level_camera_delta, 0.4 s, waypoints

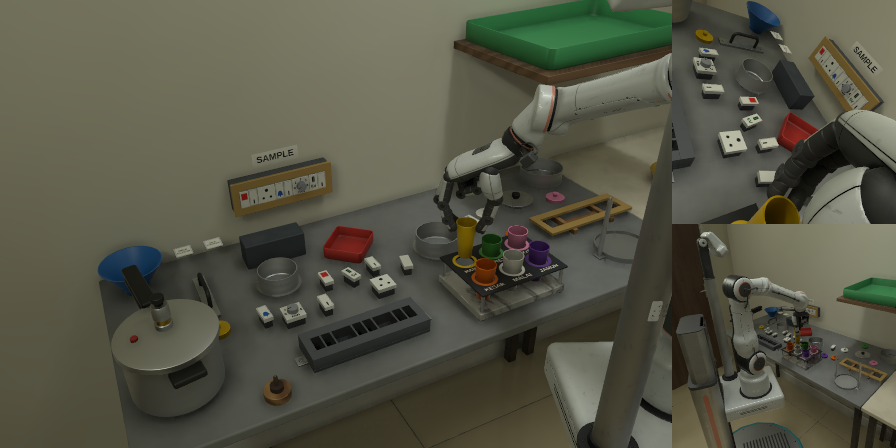R 241 675 1096, -2 100 -2, -91 -1 42, 35, tips 21 38 176, 34 94 178, 9 94 178, -15 60 79, -31 60 72. Base. Camera 842, -3 52 86, 100 6 0

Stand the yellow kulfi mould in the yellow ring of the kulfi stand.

R500559500499500501499r500500500l501500500 B500500500
